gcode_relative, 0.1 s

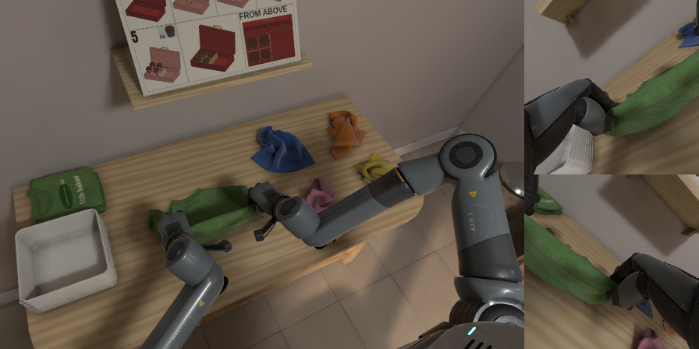R 578 -51 914, 18 0 -98, 98 2 18, 0, tips 16 43 122, 24 58 124, 6 60 125, -13 53 121. L 585 165 919, 20 0 -98, -98 0 -20, 0, tips 18 -42 122, 25 -59 125, 6 -58 125, -13 -52 121. Base. Camera 175 228 1757, 48 -33 -81, -45 -89 10

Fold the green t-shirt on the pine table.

T1 G91 G1 X-0.1 Y0.2 Z-0.6
T2 G91 G1 X-0.5 Y0.3 Z-0.4 A0.0 B0.0 C0.0 S0.0
